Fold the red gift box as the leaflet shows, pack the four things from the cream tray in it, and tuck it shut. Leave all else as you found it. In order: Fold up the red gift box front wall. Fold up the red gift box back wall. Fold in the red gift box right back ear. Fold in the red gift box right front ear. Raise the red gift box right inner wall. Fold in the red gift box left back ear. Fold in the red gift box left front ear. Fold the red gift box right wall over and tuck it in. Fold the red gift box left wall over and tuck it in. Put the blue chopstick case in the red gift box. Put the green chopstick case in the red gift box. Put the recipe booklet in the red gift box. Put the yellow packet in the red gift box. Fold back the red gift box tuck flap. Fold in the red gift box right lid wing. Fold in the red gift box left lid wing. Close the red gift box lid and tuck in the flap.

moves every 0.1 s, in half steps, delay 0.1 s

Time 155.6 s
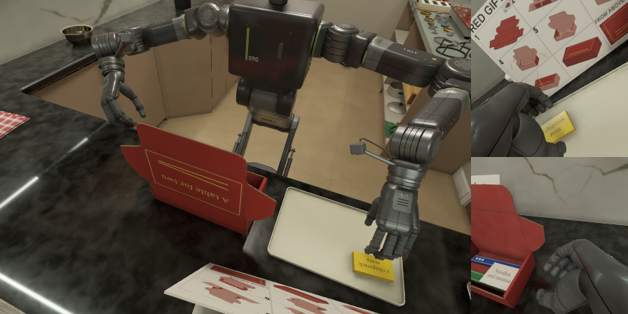C545 R435611397560577476464500407030t515525624i522569625m504569625r488570621l472572609e406599506 L587632317500600500526500596058t515490624i521417625m504416625r487416622l472414609e646575399

L525556471
L506520490
L500498500
hold
hold
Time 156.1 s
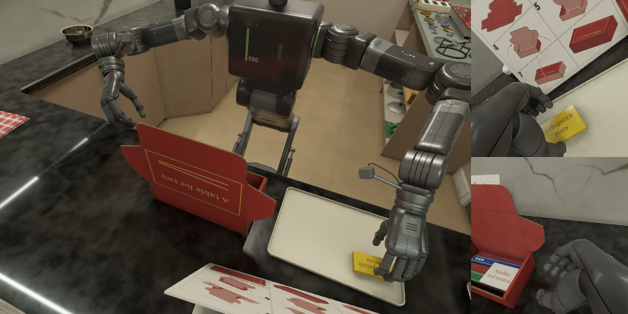C545 R435611397560577476464500407030t515525624i522569625m504569625r488570621l472572609e406600506 L590640313500600500527500596058t515490624i521417625m504416625r487416622l472414609e644576398

hold
L499516497
L498532495
L500542496
L499538497
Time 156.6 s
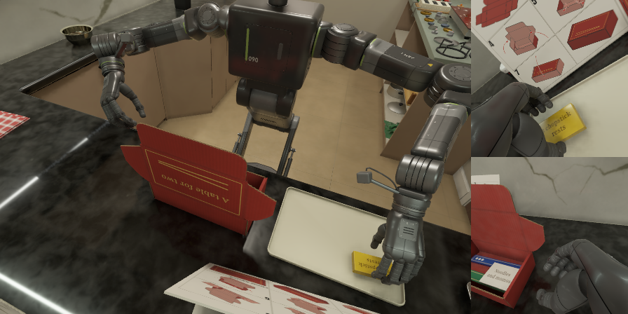C545 R435611397560577477464500407030t515525624i522569625m504569625r488570621l472572609e406600506 L590645312500600500526500596058t515490624i521417625m504416625r487416622l472414609e643578397

L500530500
L499518502
hold
hold
L500498500
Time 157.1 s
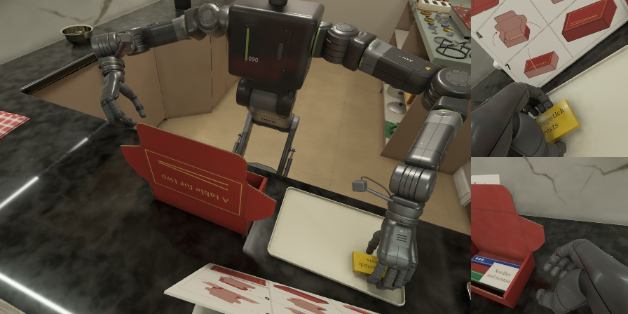C545 R435611397560577477464500407030t515525624i522569625m504569625r488570621l472572609e406600506 L590650312500600500526500596058t515490624i521417625m504416625r487416622l472414609e642580396

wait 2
Lt500494500i500506500m500505500r500506500l500506500
Li500511500m500511500r500511500
Li500505500r500505500l500506500
Lt500501500i500501500m500505500r500505500l500506500
Lt500497500i500501500m500498500r500505500l500506500
Lt500491500i500504500m501499500
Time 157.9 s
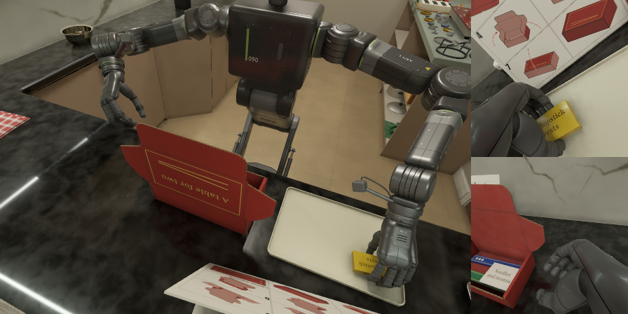C545 R435611397560577477464500407030t515525624i522569625m504569625r488570621l472572609e406600506 L590650312500600500526500596048t515487624i521423626m504424625r487425622l472423609e642580396

Lt500487499i500506499m501501499r500503499
Li500506499r500503499
Lt500487498i500508498m500504499l500502500
Li500508499m500503500
hold
Lr501503499
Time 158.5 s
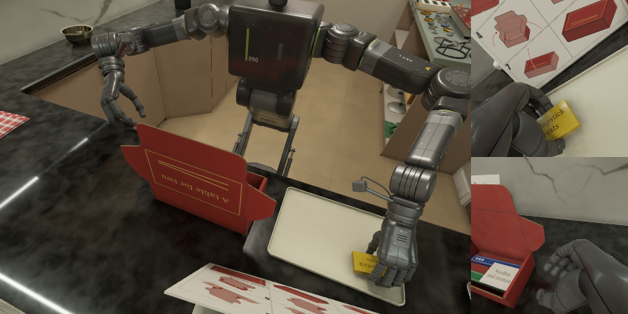C545 R435611397560577477464500407030t515525624i522569625m504569625r488570621l472572609e406600506 L590650312500600500526500596045t516485624i521425625m504425625r487426622l472428609e642580396

hold
L499492502
L496456505
L487418510
L464410529500502500500
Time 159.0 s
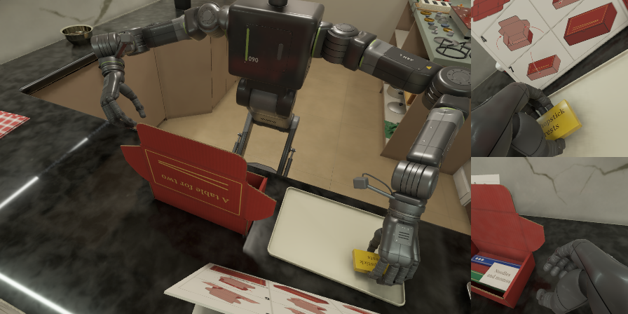C545 R435611397560577477464500407030t515525624i522569625m504569625r488570621l472572609e406600506 L589642313500600500526500596045t516485624i521425625m504425625r488426622l472428609e643578397

L440428546500504500500e505476504
L422450558500506500500e497482497
R499498497501500498500 L416464562500508500500e488486488
R492494477495502485500 L412470565502508501500
R482490454490502472500 L411470563502508501500
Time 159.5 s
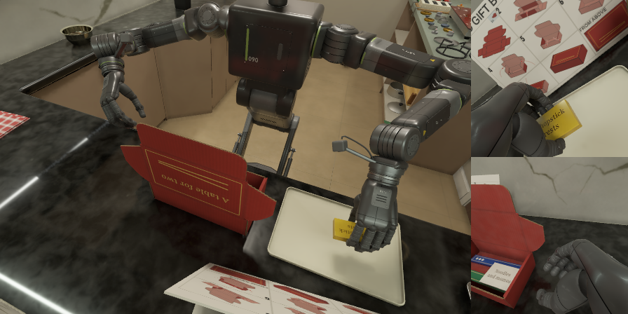C545 R435611396562574476463501407030t515525624i522569625m504569625r488570621l472572609e406601504 L571630327500600499531501595045t516485624i521425625m504425625r488426622l472428609e642574396

R477490441487502464500 L408474561
R478490439487502462500 L405480558500506500500
R480490440487502462500 L402486553e447486461
R480488438487502464500 L400492547500504500500
R489488433488502467500 L398494547500504500500
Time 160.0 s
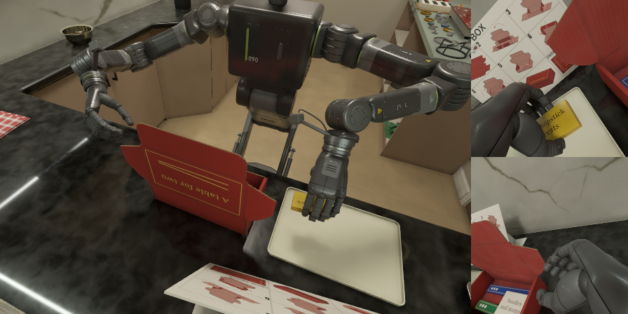C545 R430607380582548468463502407030t515525624i522569625m504569625r488570621l472572609e411612491 L546625341500600499535501594045t516485624i521425625m504425625r488426622l472428609e631571388

R503492425491502470500 L399500545
R534494423494502482500 L398498542e415494458
R565496427 L397498544502502501500t499488499i499507499r500502500e408492462
R592496441498502499500 L399498545500504500500e405494467
R599494454 L397498544e403498473
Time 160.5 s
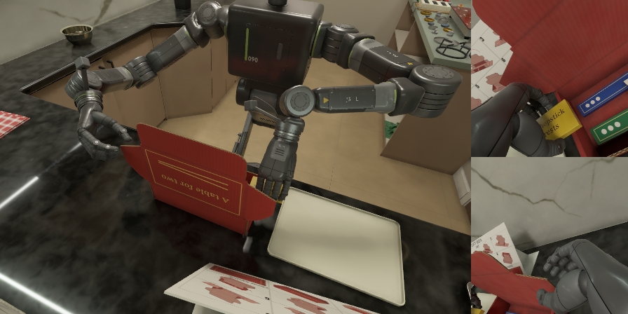C545 R440606361587534466462503407030t515525624i522569625m504569625r488570621l472572609e417617474 L521626352500600500537500593045t516485625i521425625m504425625r487426622l472428609e609570378

R581496471 L398506538e396502479
R553496483 L405514532
R525500491 L438512520
hold
L499498502
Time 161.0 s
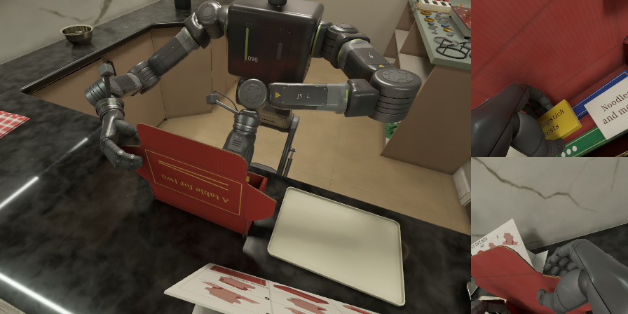C545 R451606356587534465462503408030t515525624i522569625m504569625r488570621l472572609e420618469 L502628358501600500538500593045t515485625i521425625m504425625r487426622l472428609e590571375

hold
hold
hold
R501498503 L503528499500502500500
L503558497
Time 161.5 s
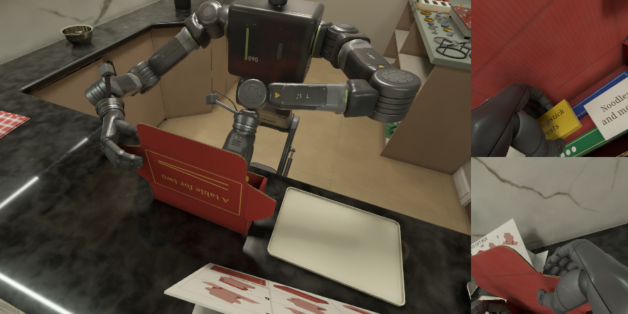C545 R451606356587534465462503408030t515525624i522569625m504569625r488570621l472572609e420618470 L502630358500600500538500592045t515485625i521425625m504425625r487426622l472428609e591573375

L505578498
L503574499e496538500
L501556503e496526500
L501534503
L501514503
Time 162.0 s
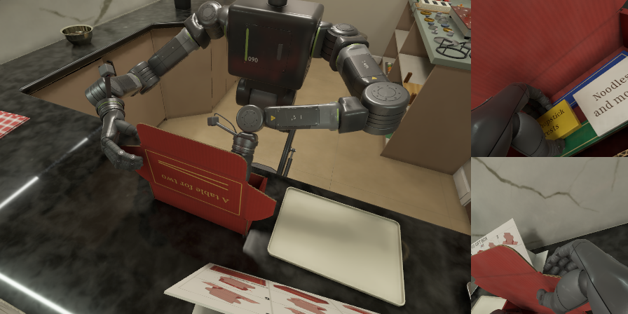C545 R452606356587534465462503408030t515525624i522569625m504569625r488570621l472572609e420619470 L502646357500600500539500592045t515485625i521425625m504425625r487425622l472428609e590581375

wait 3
Lt500494500i500504500m500501500r500501500
Lt501500500i500501500m500501500r500501500
Lt500501500i500499500m500499500r500499500l500499500
L504498502t500501500i500498500m500498500r500498500l500498500
Lt500501500i500497500m500497500r500497500l500497500
Lt500502500i500497500m500497500r500497500l500496500
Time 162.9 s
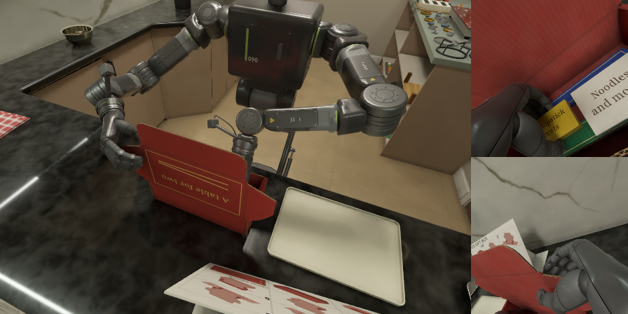C545 R451606356587534465462503408030t515525624i522569625m504569625r488570621l472572609e420618470 L502646358500600500539500592049t516487625i521423626m504423625r487424622l472427609e590581375

Lt500503500i500497500m500497500r500496500l500496500
Lt499501500i500497500m500497500r500495500l500492500
Ll500493500
Lt499499500
hold
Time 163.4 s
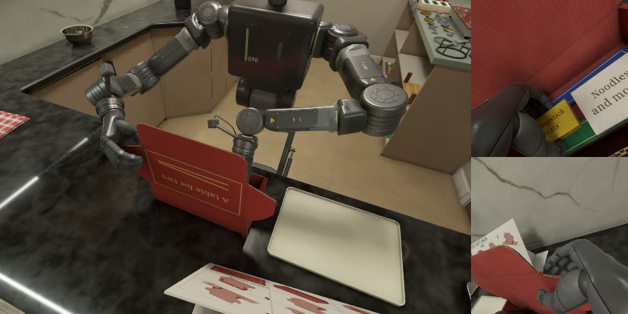C545 R452606356587534465462503408030t515525624i522569625m504569625r488570621l472572609e420618470 L502647358500600500539500592055t515489625i521419626m504419625r487418622l472417609e590581375

hold
Rt500504500i499496500m500495500r500496500l500495500 L503452503501500503500t500502500i500497500m500497500r500497500l501498500
L506408507502500505500
Rt500504500i500496500m500495500r500496500l500495500 L512380518502500510500l501498500e534444501
Rt500504500i500496500m500495500r500496500l500494500 L516386528505502515500l500498500e542450504
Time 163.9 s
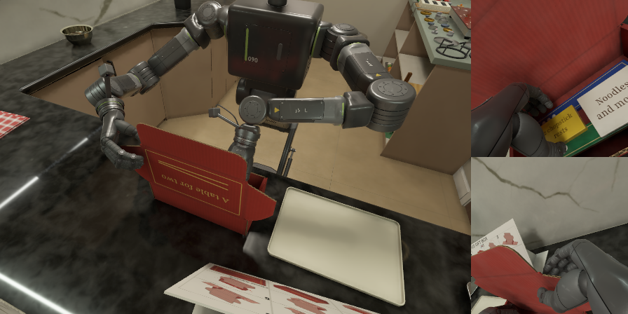C545 R451606356587534465462503408022t515528624i521565625m504565625r488566621l472567609e420618470 L503632359497600501539500592059t515490625i521416626m504416625r487415622l473414609e593575375

Rt500504500i500496500m500495500r500496500l500494500 L501390535498508521500e534454506
Rt500504500i500496500m500495500r500496500l500494500 L480394537491512522500
Rt500504500i500495500m500495500r500496500l501494500 L459396535485516522500
Rt500504500i500495500m500495500r500496500l501494500 L451402534480518522500
Rt500504500i500495500m500495500r500496500l500494500 L446402536477520523500e482470501
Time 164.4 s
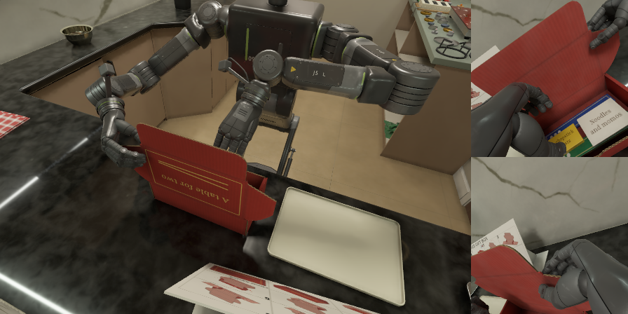C545 R452606356587534465462503408008t515534624i521559625m504557626r488560621l473558609e420618470 L496606367478597494547516587060t515491625i521416626m504416625r487415622l473413609e597566376

Rt500504500i500495500m500494500r500496500l500495500 L448404532478518521500e482466501
Rt500504500i500495500r500496500 L447400517482514518500e472460506
Rt500503500i500495500r500496500 L448402500485506515500
Rt500507498i500497499m500497499r500492500l500497500 L448408474490496509500
Rt502519492i499492496m500494496 L446420452496488500500
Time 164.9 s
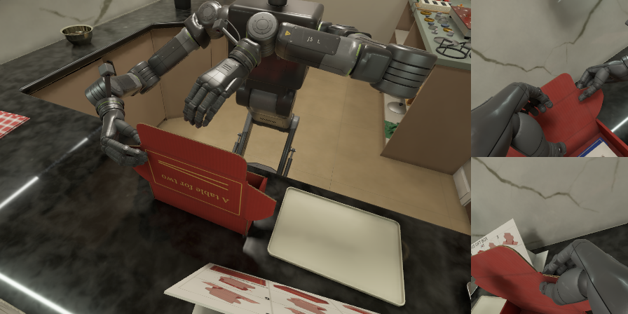C545 R451606357587534465462503408000t515537625i521552626m504552626r488553622l472553610e420618470 L482582369464592482551535579060t515491625i521416626m504416625r487415622l473413609e588556377

R504502502t504531484i499486492m501491494 L442448431503478493500
R504506502t504533483i499485492m501490494r501494497l501497499 L442484426508472486500e407476516
R504510502i498484492m501489494r501493497 L455536440507476488500e422498511
R504510502 L476570469503484493500
R504510502502502501500i494485493m501490495r501494497 L504564510496492498500
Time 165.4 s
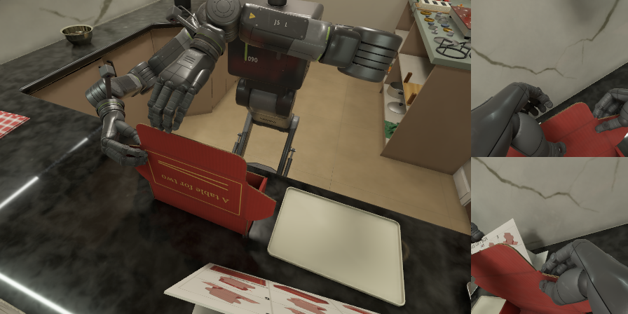C545 R451607356587534465462502408000t518539624i526551624m504551625r487551622l473550609e420619470 L470583354476595481538528588060t515491625i521416626m504416625r487415622l473413609e571553379

L524534547488496504500
L531516567482500508500
L530522569479500509500
L529536562479500509500e506512496
Ri494488494m499492496 L523550553477500508500i500504500m500504500r500503499e495518496
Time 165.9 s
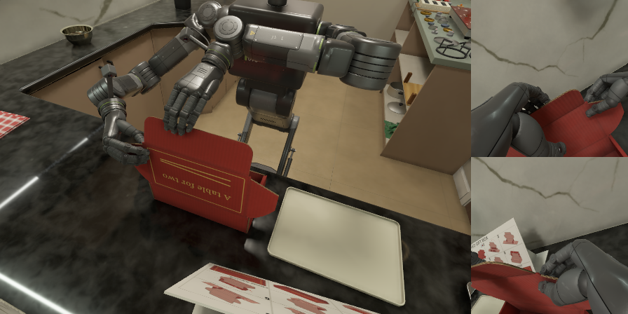C545 R452607357587534465462502408000t518537624i526548624m506550625r487551622l473550609e420619470 L475590367470589466535543583064t515491625i521411625m504412625r487413622l473413609e574556378

L520564541476500510500i500506500e488530497
L515576528474500511500i500507500m499506500e483542495
L508580512474498511500m499506499r500503500e476546496
R500508496t501535483i494487493r502493497l501498499 L504578502476498510500i499506499m499507499
L502554496487500505500m499508499r501502500
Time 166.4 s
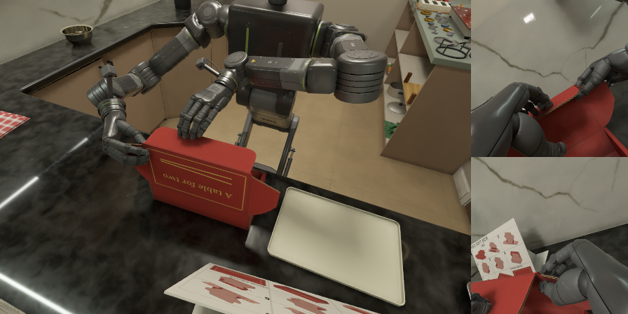C545 R452607357587534464462501408000t517538624i524549624m505551625r487551622l473550609e420619470 L478605373462576447529564571061t515491625i521418625m504412625r487415621l473413609e569565377

L502526496496500500500i499500500m499509499
Ri501488495r501493496 L503508497i500497501m500509500r500500501
Lr500499500
Li501498500
Rt500533483i500487494l500499499 Lm500507500r500499500
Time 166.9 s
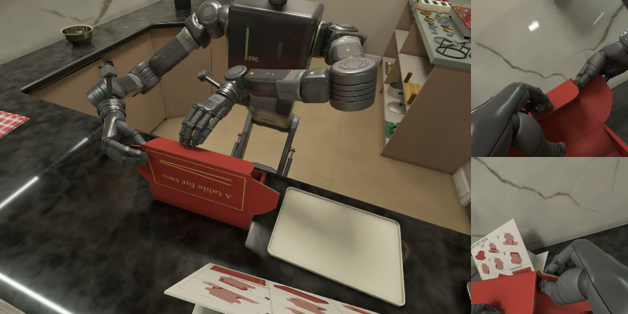C545 R452607357587534464462501408000t518539624i520551625m505551626r488552622l474550609e420619470 L478608372462574445529567569060t515491625i521416626m504416625r488416621l473413609e569567377

Lm500506499
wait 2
R502498501500500500500
Lm500503500
Lm500502500
hold
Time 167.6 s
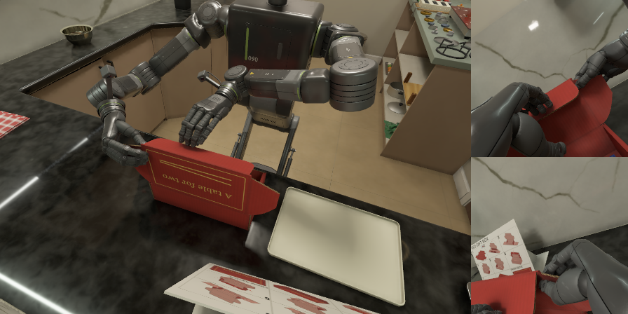C545 R452607356587533464462501408000t517539624i521551625m505551626r488551622l473551609e420619470 L478608372462574445529566569059t515491625i521416625m504418625r488415622l473413609e569567377

R504498502500500500500t499533483i498487493m500490494l500499500 Lm500501500
hold
hold
Lm500500501
hold
Rt499517493i502493497m501495497r501496498 L510502513504500500500t500506499i500494500m500493501r500494500l500498500
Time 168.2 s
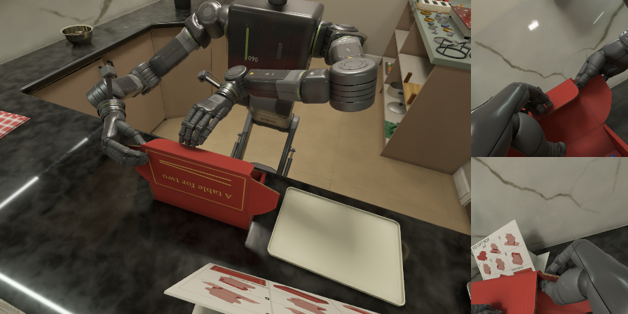C545 R452607356587533464462500407000t516540624i517551624m504552625r488552622l472551609e421619470 L478608372462574445529566569059t515491625i521416625m504417625r488415622l473413609e569567377

Rt500499500i500499500m500499500r500499500l501500500 L521502539508498497500m500492500
Rt500499500i500501500m500501500r500501500l500501500 L528510546518498494500m500493500
Rt500499500i499502500m500502500r500502500l500502500 L527524533528496490500m500498500l500499500e507508499
Rt499500500i499503500m500503500r500503500l499502500 L525534513533496488500m500500501l500498500e519510495
Rt499499500i499503500m500503500r500503500l500503500 L522536505535496489500m500502500l500498499e521512496
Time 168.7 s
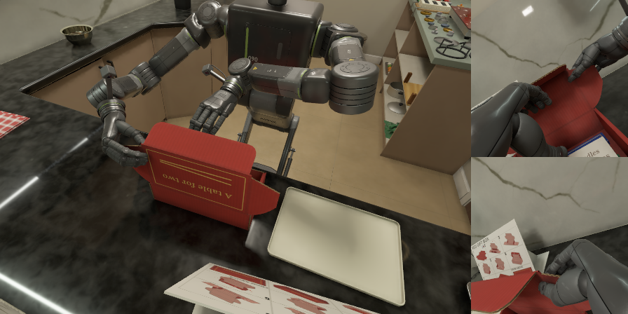C545 R452607357587533464462501408002t517536624i517554624m504554625r488554622l473553609e421619470 L483613380467584457531552580073t515496624i521410625m504407626r488409622l473409609e570569376

R502498501502498501500t499492499i500509500m500509500r500510500l499513500 L523538503535494489500l500498499e521516496
R502496501504496502500t499485499i501514501m500516501r500510499l500518500 L520536504535494489500
R503496499504492502500t499483500i501516501m500519501r500513499l501516500 L514536502536496487500l499497499
R503492497502492501500t499483501i502519501m500518500r500514500l501516500 L509532495536498487500
R483492504501492498500t500486500i503517500m500515499r500518501l500514500 L504528491535500489500
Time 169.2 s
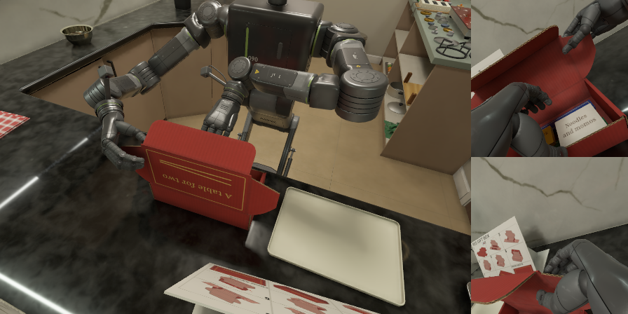C545 R452607356589534469466503406041t515518624i518573625m504575626r488570621l473574610e421618468 L487623381479597485532522592072t515497624i521410625m504409626r488409622l473410609e576574375

R447494517500496500500t500491500 L500526489535500489500
R421496530r500509500l500506500 L499534491532500490500e507512499
R410498534l500504500 L498552495527500492500e500522500
R422510537501500503500 L499570497517500496500e499536502
R441528543499500508500 L502580501507500499500e498546504
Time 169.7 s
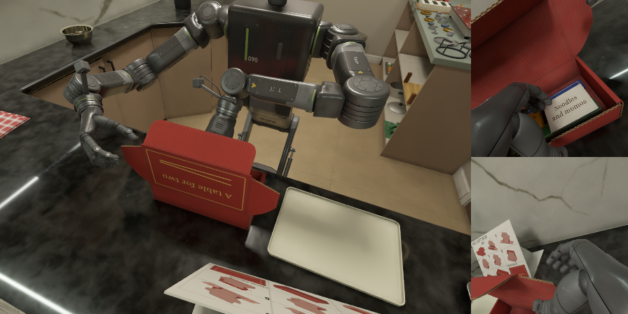C545 R434607363589535470468503405060t515509624i520584625m504585625r488585622l473587610e417616472 L487635380487599509532495595072t515497624i521410625m504409626r488409622l473410609e577579375

R481540535499500513500 L505574504e498542504
R532536517500500511500 L507554505
R551522502500500506500 L505528504
R536510497 L505518504
hold
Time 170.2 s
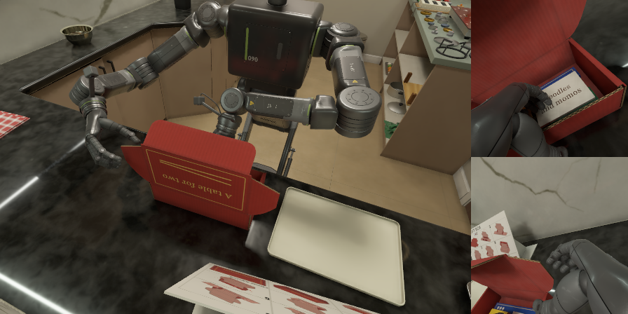C545 R437615367586541470467500405060t515509624i520584625m504585625r488585622l473587610e417619478 L487644380486599508532497595072t515497624i521410625m504410624r488409622l473410609e577585376

R501498498
L505516504m499499502r499500500
hold
hold
R503498497 Lm500498503
R503496497
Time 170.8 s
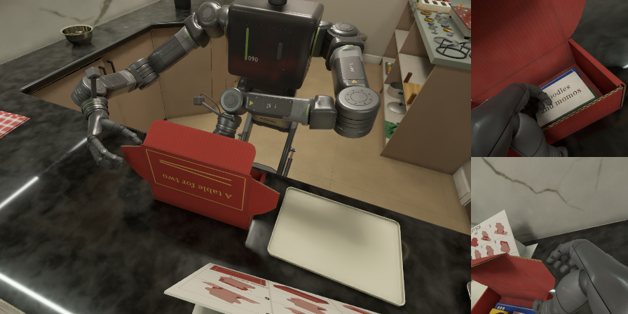C545 R437615367586541470467500405060t515509624i520584625m504585625r488585622l473587610e417619478 L487645380486599507532498595071t515497624i521410625m504410624r487409621l473410609e576585376

hold
Lm500497503
Lm499497503
hold
R504500502
R509500519
R518500540501504503500 Lm500496503
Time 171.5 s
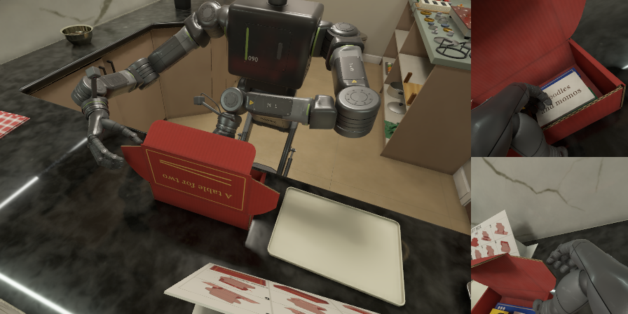C545 R438614368586541470467500405060t515509624i520584625m504585625r488585622l473587610e417619479 L487644380486599507532498595071t515497624i521410625m504411625r487409621l473409609e576585376

R523500553501506503500
R529502555501506503500
R537504548502506501500i501499500
R544506540502508501500m500498500 Lm499495502
R552506530501510503500
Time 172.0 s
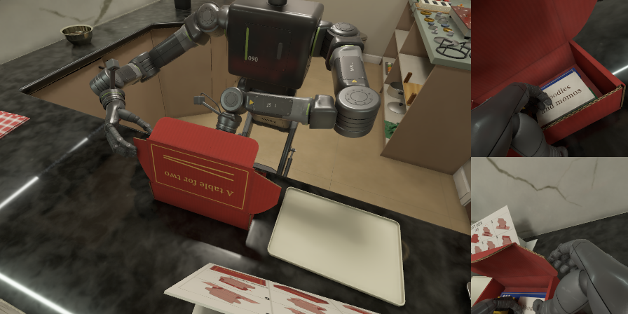C545 R445616380583542465461500408062t515509624i521586625m504586626r488585622l473587610e414619494 L487644380486599506532498595071t515497624i521410625m504410626r487409621l473409609e576585376

R559502520501510503500i500497500
R562498502501510503500 Lm500495502
R558492485502512501500i500496501
R555490471500514500500
R548488462500514500500i501496501
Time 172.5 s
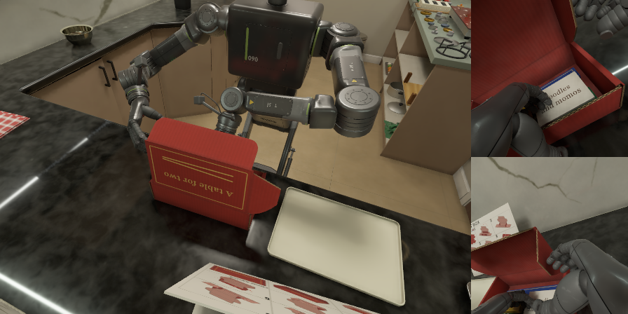C545 R458615380578544456451500413060t515509624i521585626m504584626r488585622l473587610e416621495 L487644380486599506532498595072t515497624i521410625m504410625r487409621l473409609e576585376

R543488453500516500500i501496500
R535492447500518500500
R530496443500518500500
R524498443500516500500i501501500
R516502440500514500500e534516443
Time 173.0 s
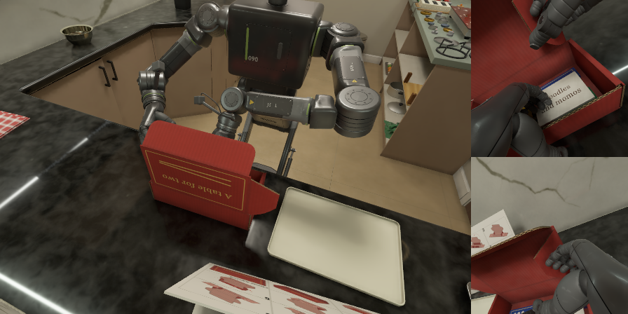C545 R466613368571544445439500421058t515509624i521581626m504584626r488585622l473587610e425630480 L487644380486599507532498595072t515497624i521410625m504409625r487409621l473409609e576585376

R510506444500512500500i500503500
R505506461502508501500i500503499m500501500
R503504488502502501500i499502500 Lm500496501
R494502534500492500500
R483502573500482500500m500502500
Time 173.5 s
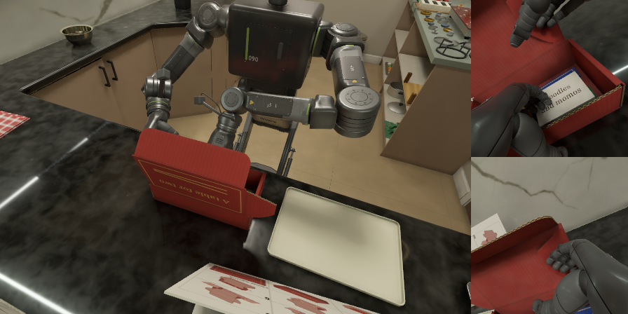C545 R467614363569544442436500423059t515509624i521584626m504583625r488585622l473587610e428631475 L487644380486599507532498595072t515497624i521410625m505410625r487409621l473409609e576585376

R462502586500472500500
R441498580500468500500 Lm499495502
R420498567500472500500
R417498554500482500500m500499500
R443496533500490500500 Lm499496503
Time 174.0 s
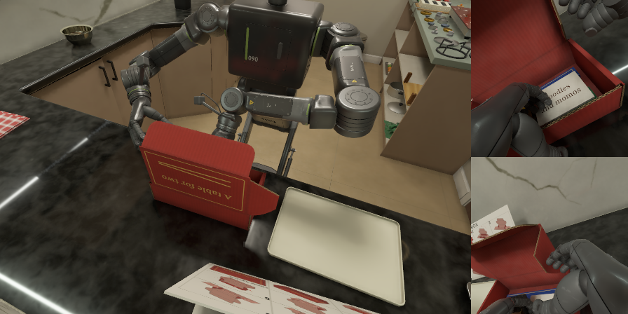C545 R453614382579544458453500411060t515509624i521584626m504585625r488585622l473587610e413616498 L487644381486599507532498595072t515497624i521410625m504409625r487409621l473409609e576585376

hold
hold
hold
R501500498
hold
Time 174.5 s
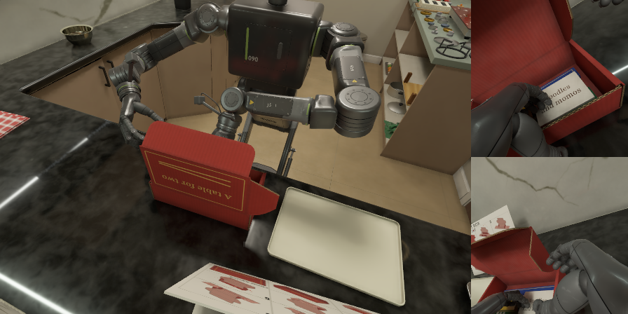C545 R450614384580544460455500411060t515509624i521584626m504584625r488585622l473587610e412614500 L487644380486599507532498595072t515497624i521410625m504409625r487409621l473409609e576585376

R503500499t500498500i500503500m500503500r500502500l500502500 L504512502t500496500i500503500m500500501r500502500l500502501
R514502504504496510500t500494500i500506500m500506500r500506500l500503499 L505476504t500494500i500506500m500504500r500505500l500504501
R524506510510492524500l500504499 L508432506m500505500r500505500l500503500
R532504516512492533500l500503499 L519396497505500504500r500504500e529444493
R535504519514490534500 L539394490504500510500t500496500i500502500m500500499e557446493
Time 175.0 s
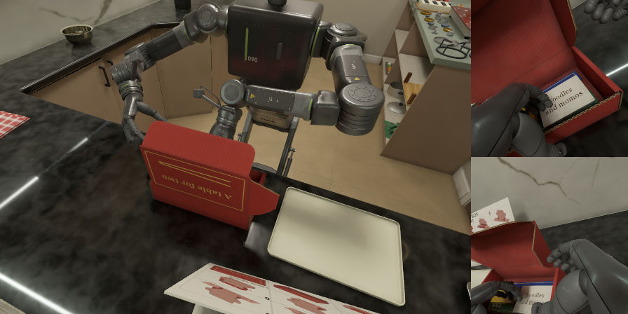C545 R453616386575556466459499409071t515504624i521590626m504590625r488590622l473590609e410612499 L488634381486599510532495595062t515491624i521416625m504414625r487414621l473413609e579579375

R537504522514490534500 L570422473507500520500t500500501i499500500m500502500e609474498
R535506519514490534500 L596452457509500530500e651504511
R538508513514490534500 L611474446510500534500t500501500i500499500e674520529
R543508507514492534500 L612478445509500536500e675520549
R549508497516494535500 L609480446509498536500e662516565
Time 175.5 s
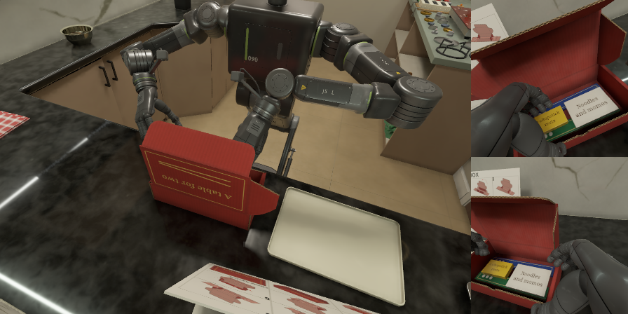C545 R463619390555581481467500406071t515503624i521590626m504590625r488591622l473592608e409609490 L512620369460590517533497594060t515490624i521416625m504416625r487415621l473413609e614578379

R558508485516496535500 L610480444509498536500e649512579
R565508475516498535500 L609482446509500536500e631504587
R567510469515498532500 L604482443509500536500
R568510467516500535500 L586486438511498537500
R567514469516500535500 L562490433512498540500
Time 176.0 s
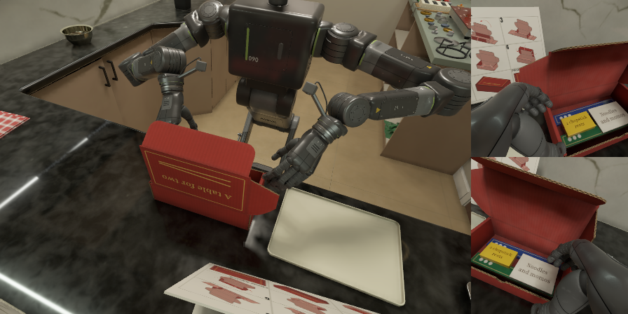C545 R476622384532595493468504405071t515503624i521590626m504590625r488591622l473592608e418610463 L534616356437574523533499594060t515491624i521415625m504416625r487415621l473413609e645580399

R555536473512500529500 L544498431514500540500
R540566482509498521500 L532500429512500540500
R520590493506498511500 L520500426512500540500e489548495
R508598501 L506500429511500537500e474562485
R500582506 L466498451508500527500
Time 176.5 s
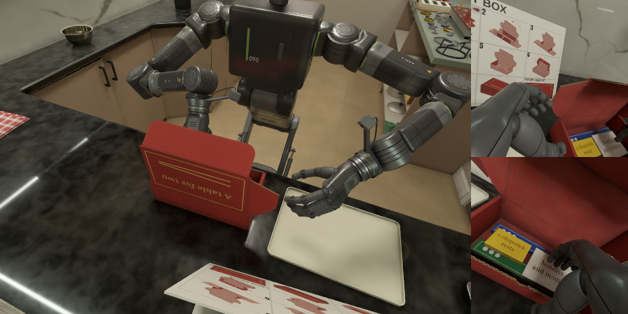C545 R485639380516599501468506405071t515503624i521590626m504590625r488591622l473592608e427614453 L540615337416546529533500594060t515491624i521415625m504416625r487415621l473413609e645588400

R500554506 L426496480
R500526506 L429496499
hold
Rm500502501 L493498501
Rr499500500
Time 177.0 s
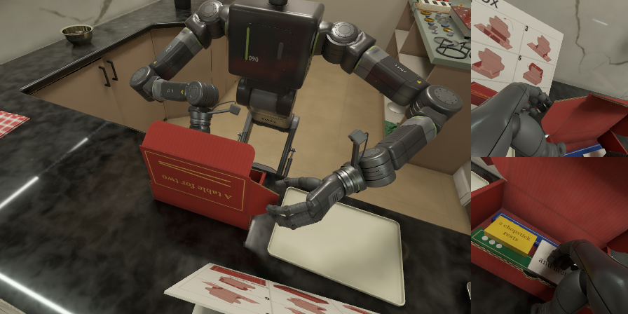C545 R485645380515599498468503405071t515503624i521590626m504589624r488591622l473592608e427617455 L530615335414541530533500594060t515491624i521415625m504416625r487415621l473413609e638592395

Rm499502502
hold
Rm500502502
Rm500503503 L495500502
hold
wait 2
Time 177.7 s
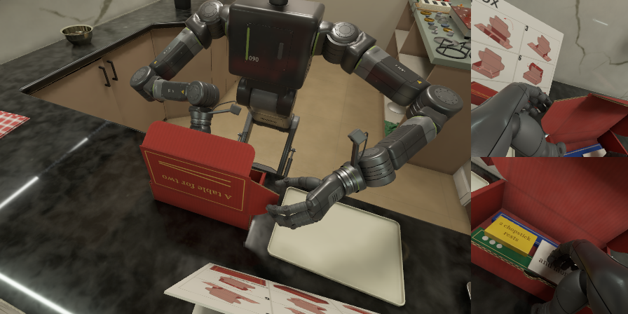C545 R485644380515599498468503405071t515503624i521590626m504590625r487591622l473592608e427617456 L529615335414541530533500594060t515491624i521415625m504416625r487415621l473413609e638592394

hold
Rm500504502 Le499508502
Le500522506
Le497532507
Le494538508
Le491540507
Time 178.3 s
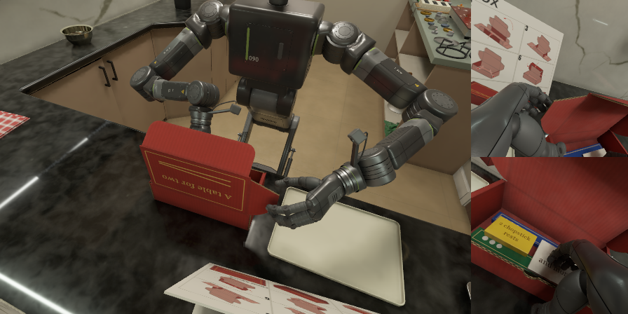C545 R485644380515599498468503405071t515503624i521590626m504590625r487591622l473592608e427617456 L529615335414541530533500594060t515491624i521415625m504416625r487415621l473413609e637597396

Rm499504502 Le490542509
Le488540508
Rm499505502 Le484544508
Le485542511
hold
